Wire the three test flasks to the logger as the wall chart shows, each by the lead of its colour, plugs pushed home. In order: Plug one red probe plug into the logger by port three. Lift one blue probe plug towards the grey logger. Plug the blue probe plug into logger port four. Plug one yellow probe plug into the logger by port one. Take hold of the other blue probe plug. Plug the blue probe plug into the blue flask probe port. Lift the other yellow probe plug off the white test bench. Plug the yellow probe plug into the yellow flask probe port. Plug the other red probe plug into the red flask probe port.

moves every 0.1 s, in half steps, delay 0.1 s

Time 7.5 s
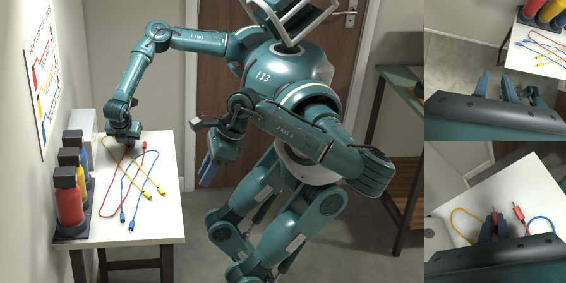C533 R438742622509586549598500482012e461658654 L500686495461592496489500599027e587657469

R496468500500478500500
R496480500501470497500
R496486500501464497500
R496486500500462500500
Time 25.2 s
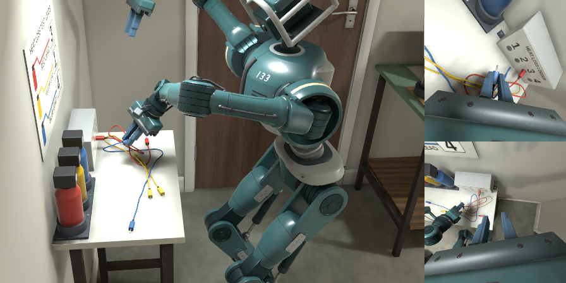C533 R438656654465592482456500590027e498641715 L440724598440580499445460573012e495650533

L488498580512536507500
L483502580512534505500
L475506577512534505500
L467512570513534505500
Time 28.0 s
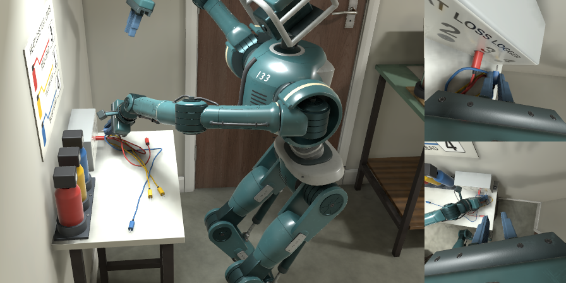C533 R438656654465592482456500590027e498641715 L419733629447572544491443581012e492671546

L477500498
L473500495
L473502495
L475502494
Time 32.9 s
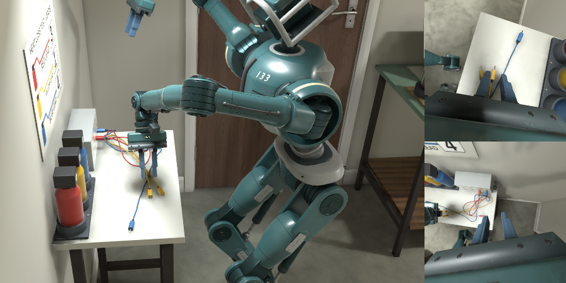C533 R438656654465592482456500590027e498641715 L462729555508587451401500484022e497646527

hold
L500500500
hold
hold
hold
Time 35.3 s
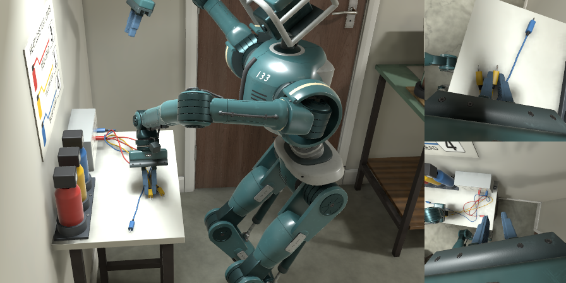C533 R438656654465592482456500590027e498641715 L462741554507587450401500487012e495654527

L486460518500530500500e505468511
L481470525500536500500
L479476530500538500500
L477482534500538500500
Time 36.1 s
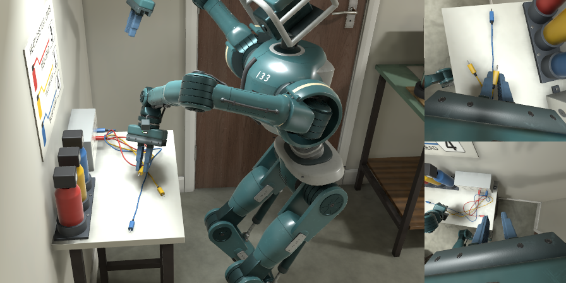C533 R438656654465592482456500590027e498641715 L455729565485587452405501533012e496646533

L477500538501536502500
L475500539500538500500
L475502539500538500500
L475502539501536502500
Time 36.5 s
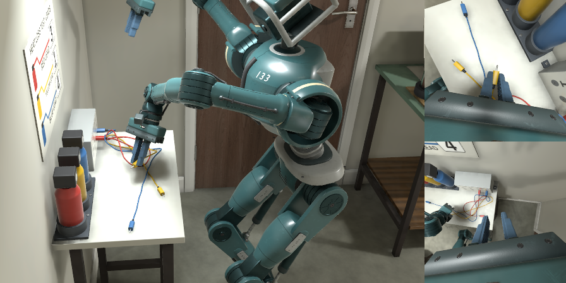C533 R438656654465592482456500590027e498641715 L450729573472587459418501558012e495646536

L475504539501536502500
L475504539501538502500
L474504537500538500500
L471504537500538500500
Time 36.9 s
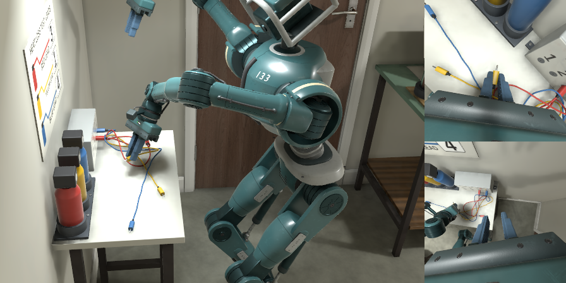C533 R438656654465592482456500590027e498641715 L444730582461587468437500578012e495647539

L470504535501538502500
L469506533501536502500
L469506531500536500500
L464506527500536500500
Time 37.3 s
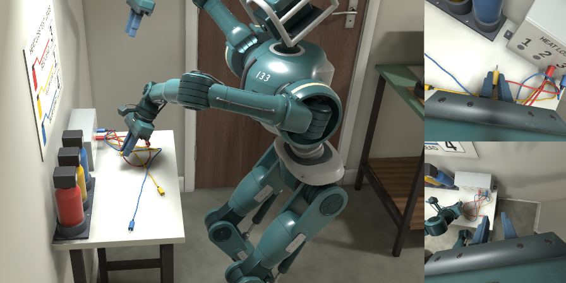C533 R438656654465592482456500590027e498641715 L438731590454587480461500592012e494649540

L464508522501534502500
L462510514501526502500
L463510507500516500500
L477508503502508499500
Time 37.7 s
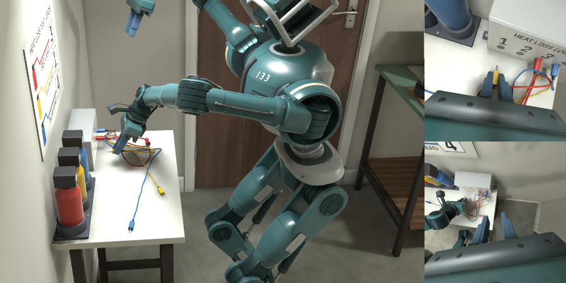C533 R438656654465592482456500590027e498641715 L430733594451587492484500599012e493653540

hold
hold
hold
L495498494498500501500
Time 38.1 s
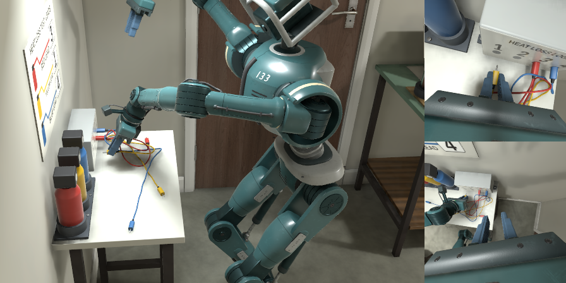C533 R438656654465592482456500590027e498641715 L428734595451587494488500599012e493655540

L488498488
L483498488
L484500490
L484500495
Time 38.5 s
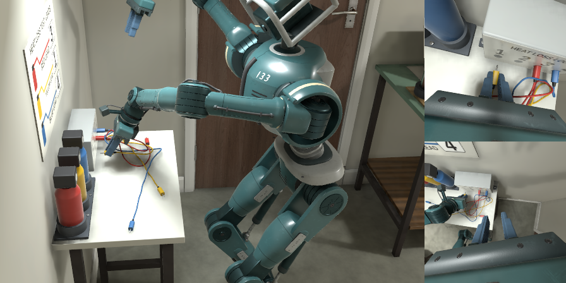C533 R438656654465592482456500590027e498641715 L425733593450587494488500599012e493656540

L483500497
L479500497
L476500496
L476500496
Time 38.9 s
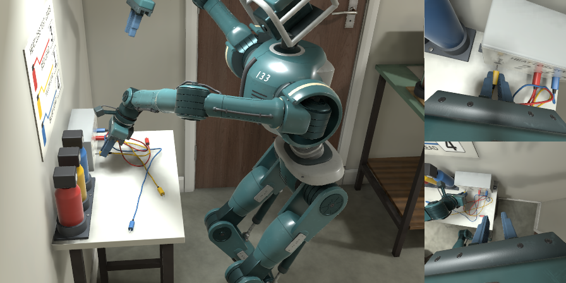C533 R438656654465592482456500590027e498641715 L421733592450587494488500599012e493658541

L473498495
L475498494
L475498494
L475500494
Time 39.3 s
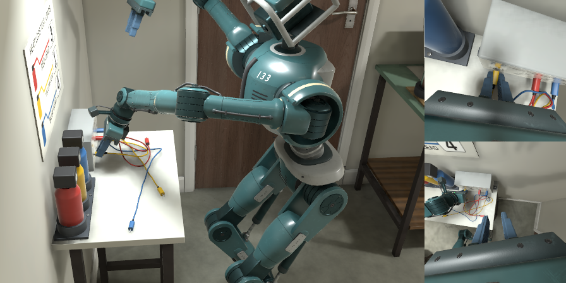C533 R438656654465592482456500590027e498641715 L419733592452588494488501599012e492660543

hold
L483498497
hold
L485498496
L493498499
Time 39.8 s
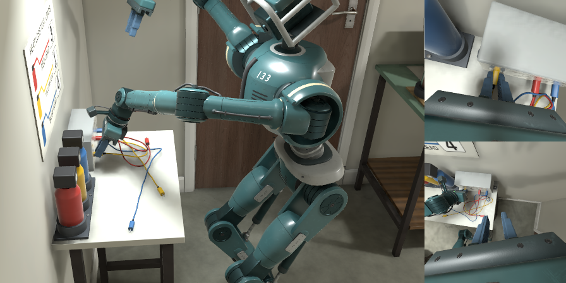C533 R438656654465592482456500590027e498641715 L418733592452588493488501599012e492661543

L502498499
L504498500
hold
hold
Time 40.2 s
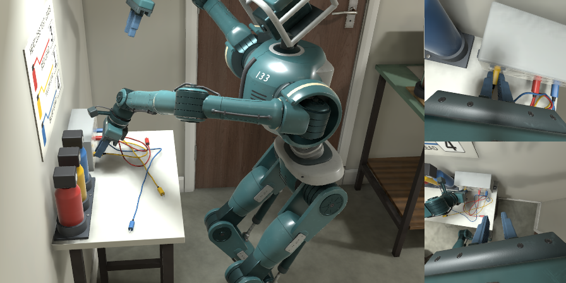C533 R438656654465592482456500590027e498641715 L418734592450587494488500599012e492660542

L504498500500500500515
hold
hold
hold
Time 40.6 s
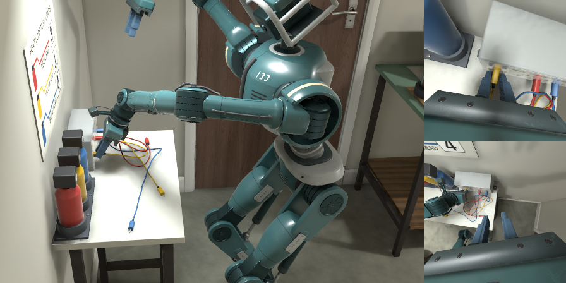C533 R438656654465592482456500590027e498641715 L418733592450587494488500599023e492659542

L503496501
L514478502
L529462499500498500500e507454488
L537456484500488500500e510448479
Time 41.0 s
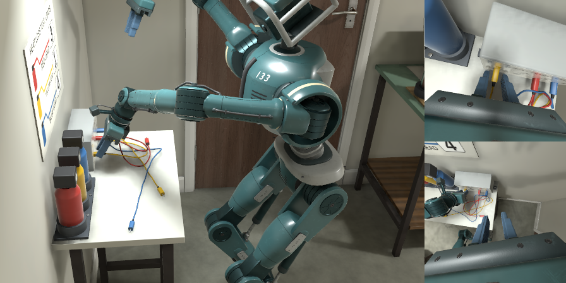C533 R438656654465592482456500590027e498641715 L419731592450587494488500599027e493658541

L539462465500478500500
L538472450500470500500
L536482438499464498500
L533490432499462498500
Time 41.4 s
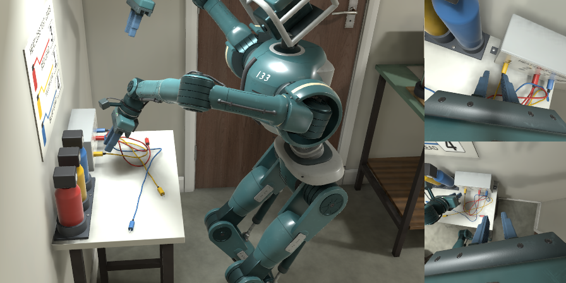C533 R438656654465592482456500590027e498641715 L427723585451586487474500597027e495647535

L529494432500462500500
L528498430500462500500
L527500429499462498500
L525502429501462497500
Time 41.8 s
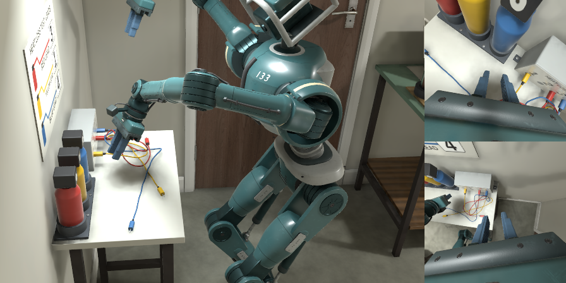C533 R438656654465592482456500590027e498641715 L434722570456586474448500586027e498643528

L525502428502460499500
L525504428500460500500
L525504429499462498500
L526504431499462498500e512494474
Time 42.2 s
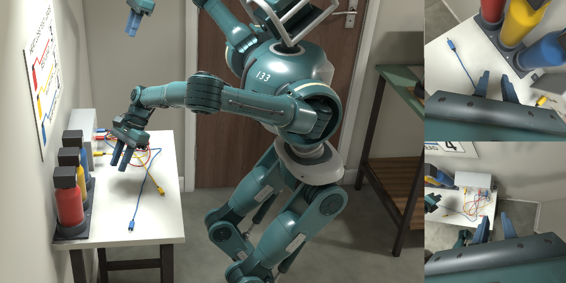C533 R438656654465592482456500590027e498641715 L439722555466586463426499567027e500642521

L526504431500462500500e514492473
L527506429500462500500e513496471
L527506429499462498500
L526510431499462498500
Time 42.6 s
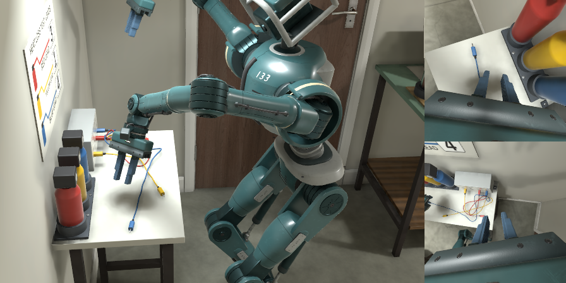C533 R438656654465592482456500590027e498641715 L445723540478586455410499544027e503641515

L525514434500462500500
L525520434500464500500e512524461
L524526439500466500500e511534459
L517534454499476498500
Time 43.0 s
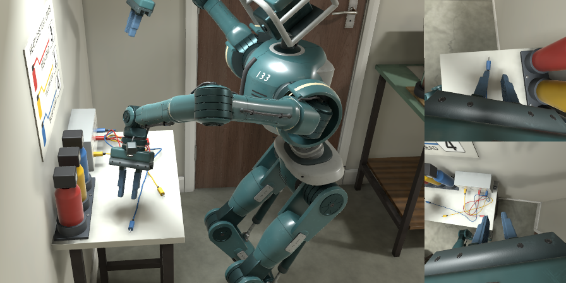C533 R438656654465592482456500590027e498641715 L451726526491586451402500518027e505643508

L510536471499488498500
L505524487500496500500
hold
hold
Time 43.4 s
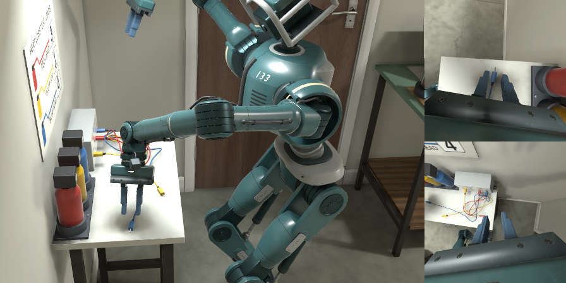C533 R438656654465592482456500590027e498641715 L453732518497587450400500506027e506648504

hold
L500516500
L500532500e494530496
L500540500e494544492
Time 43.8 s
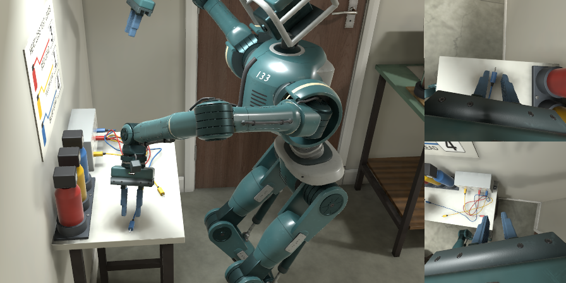C533 R438656654465592482456500590027e498641715 L453734518497586450400500506027e506649504

L499538498
L499532498
L500522500
L500512500
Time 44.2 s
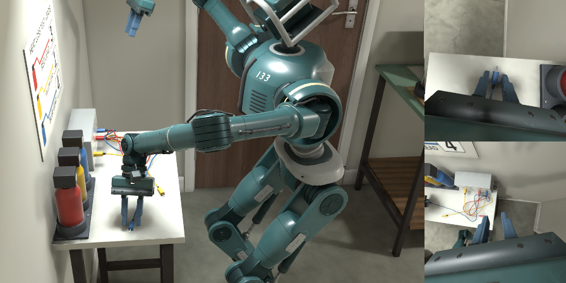C533 R438656654465592482456500590027e498641715 L453742518497587450400500506027e505656503

hold
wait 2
L500500500500500500473
hold
hold
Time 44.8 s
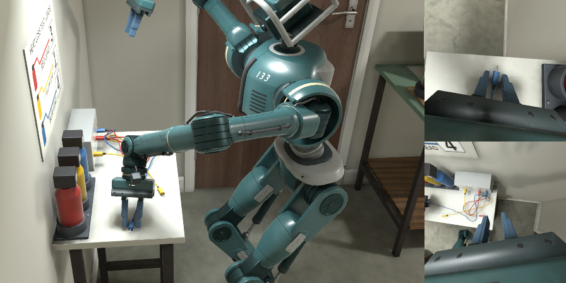C533 R438656654465592482456500590027e498641715 L453743518497587450400500506026e504657503

hold
hold
hold
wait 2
L499474503500502500500
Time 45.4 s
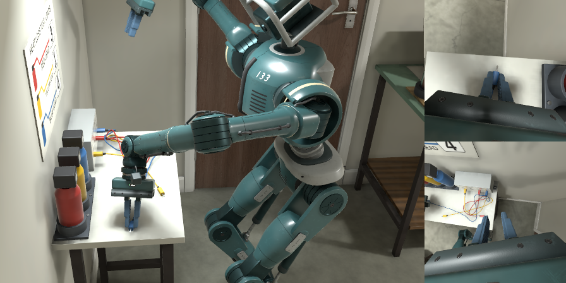C533 R438656654465592482456500590027e498641715 L453743518497587450400500506012e504657503

L498448505500506500500
L494438514500518500500
L491444522500530500500
L488450530500536500500
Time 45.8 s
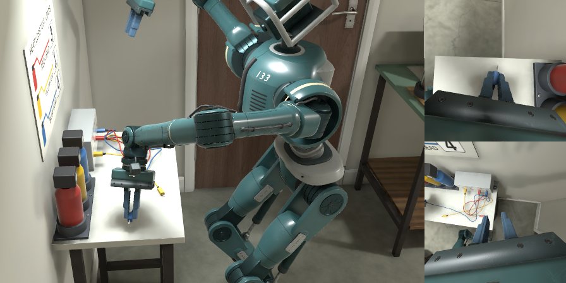C533 R438656654465592482456500590027e498641715 L452734520494587450401500512012e506652502

L488454535500536500500
L487456537500536500500
L485460538502536499500
L485462543502536499500
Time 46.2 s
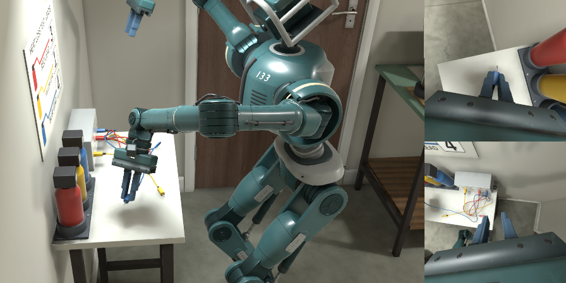C533 R438656654465592482456500590027e498641715 L450724527481587454407500538012e508646502

L485466546502536499500
L485466547500536500500
L485466547500536500500
L485468547500536500500
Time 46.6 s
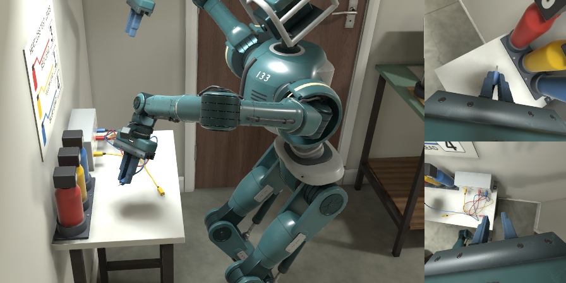C533 R438656654465592482456500590027e498641715 L447716536470587461421500561012e509642503

L484470548500536500500
L484470548502536499500e501484511
L482470549502536499500
L482470549501536502500
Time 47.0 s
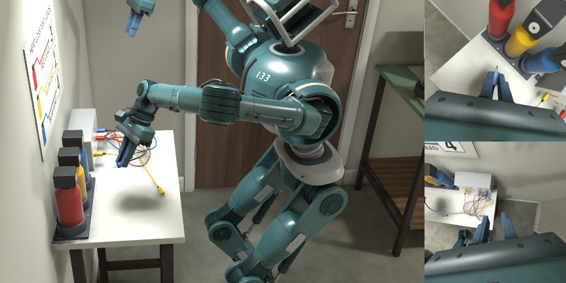C533 R438656654465592482456500590027e498641715 L443710547461587470440501580012e509639506

L479470548501536502500
L476472547500536500500
L474474546502536499500
L468480543502536499500
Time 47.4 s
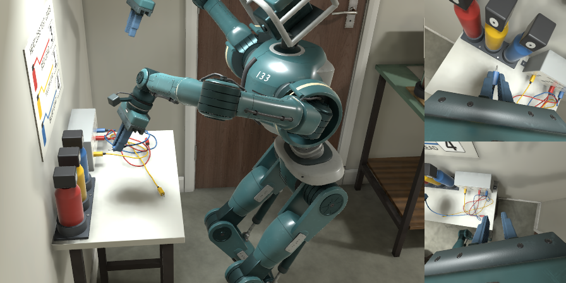C533 R438656654465592482456500590027e498641715 L439704557455588482464500593012e508637508

L462484536500532500500
L461492524500522500500
L461500512501514502500
L476502505
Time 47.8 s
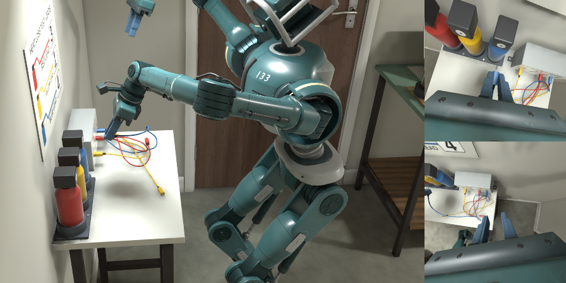C533 R438656654465592482456500590027e498641715 L432700565453588493485500599012e505639511

L492502502
hold
L500500500
L499500498
L492500493499500498500
